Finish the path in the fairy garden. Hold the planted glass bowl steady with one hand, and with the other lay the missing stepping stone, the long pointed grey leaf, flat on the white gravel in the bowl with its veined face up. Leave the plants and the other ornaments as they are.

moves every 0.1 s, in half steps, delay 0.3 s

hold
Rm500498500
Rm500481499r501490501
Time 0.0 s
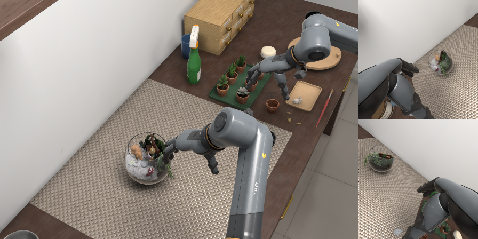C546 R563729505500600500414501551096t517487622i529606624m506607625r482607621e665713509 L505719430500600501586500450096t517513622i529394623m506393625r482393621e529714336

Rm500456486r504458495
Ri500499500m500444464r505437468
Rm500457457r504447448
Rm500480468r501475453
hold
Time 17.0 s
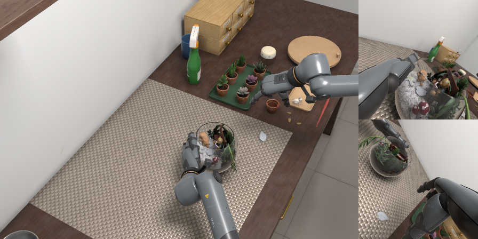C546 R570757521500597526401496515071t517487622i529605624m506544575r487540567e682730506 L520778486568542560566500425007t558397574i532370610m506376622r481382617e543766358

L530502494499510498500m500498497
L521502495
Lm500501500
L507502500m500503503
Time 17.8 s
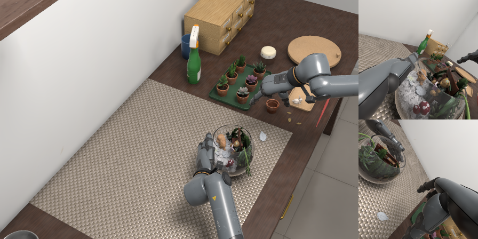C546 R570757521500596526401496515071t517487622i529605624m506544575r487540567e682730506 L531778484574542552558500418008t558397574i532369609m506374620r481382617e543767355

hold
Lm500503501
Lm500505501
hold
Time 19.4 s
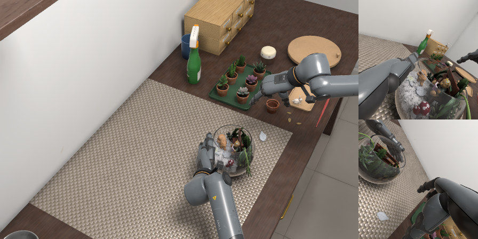C546 R570757521500596526401496515071t517487622i529605624m506544575r487540567e682730506 L531778484574542553558500418007t558397574i532370609m506376621r481382617e543767355

hold
hold
hold
hold
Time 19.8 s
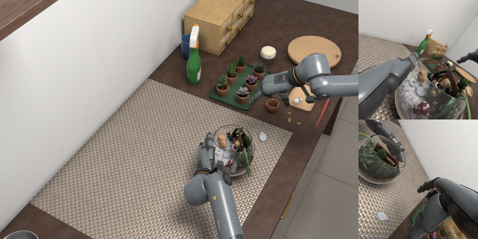C546 R570757521500597526401496515071t517487622i529605624m506544575r487540567e682730506 L531778484574542553558500418007t558397574i532370609m506376621r481382617e543767355

hold
hold
hold
hold
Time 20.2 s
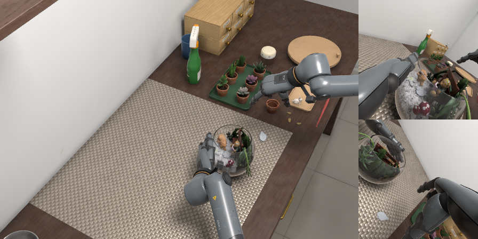C546 R570757521500597526401496515071t517487622i529605624m506544575r487540567e682730506 L531778484574542553558500418007t558397574i532370609m506376621r481382617e543767355

hold
hold
hold
hold
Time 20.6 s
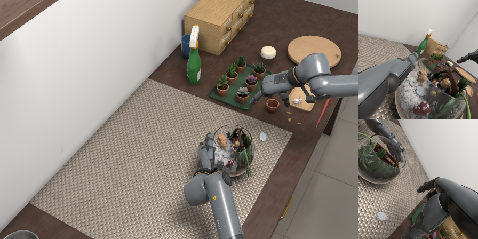C546 R570757521500596526401496515071t517487622i529605624m506544575r487540567e682730506 L531778484574542552558500418007t558397574i532370609m506376621r481382617e543767355

hold
hold
hold
hold
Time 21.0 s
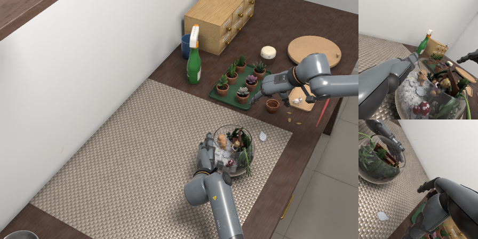C546 R570757521500596526401496515071t517487622i529605624m506544575r487540567e682730506 L531778484574542552558500418007t558397574i532370609m506376621r481382617e543767355

hold
hold
hold
hold
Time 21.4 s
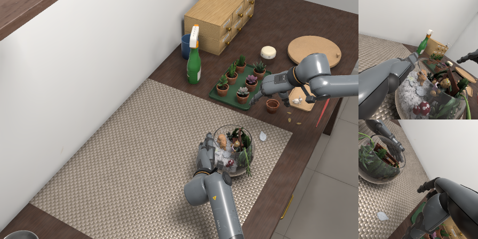C546 R570757521500596526401496515071t517487622i529605624m506544575r487540567e682730506 L531778484574542552558500418007t558397574i532370609m506376621r481382617e543767355

hold
hold
hold
hold
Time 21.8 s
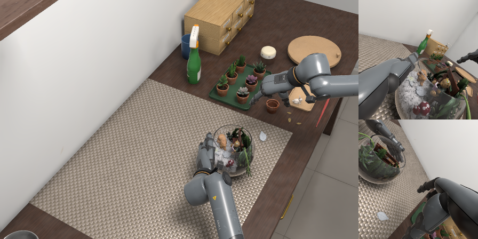C546 R570757521500596526401496515071t517487622i529605624m506544575r487540567e682730506 L531778484574542552558500418007t558397574i532370609m506376621r481382617e543767355

hold
hold
hold
hold
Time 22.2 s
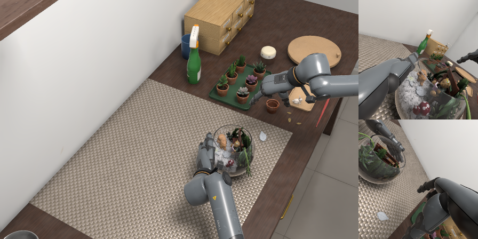C546 R570757521500596526401496515071t517487622i529605624m506544575r487540567e682730506 L531778484574542552558500418007t558397574i532370609m506376621r481382617e543767355

hold
hold
hold
hold
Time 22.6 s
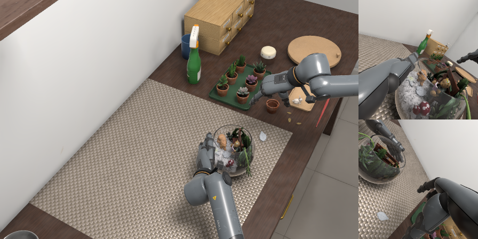C546 R570757521500597526401496515071t517487622i529605624m506544575r487540567e682730506 L531778484574542552558500418007t558397574i532370609m506376621r481382617e543767355

hold
hold
hold
hold
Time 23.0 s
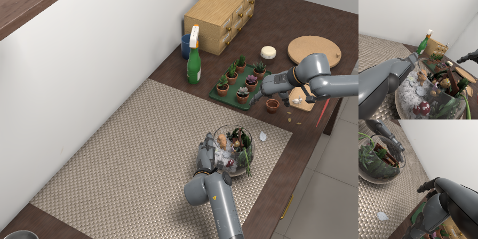C546 R570757521500597526401496515071t517487622i529605624m506544575r487540567e682730506 L531778484574542552558500418007t558397574i532370609m506376621r481382617e543767355

hold
hold
hold
hold
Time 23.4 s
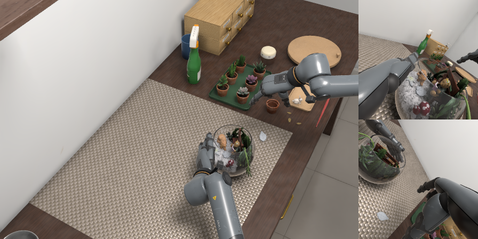C546 R570757521500596526401496515071t517487622i529605624m506544575r487540567e682730506 L531778484574542552558500418007t558397574i532370610m506376621r481382617e543767355

hold
hold
hold
hold
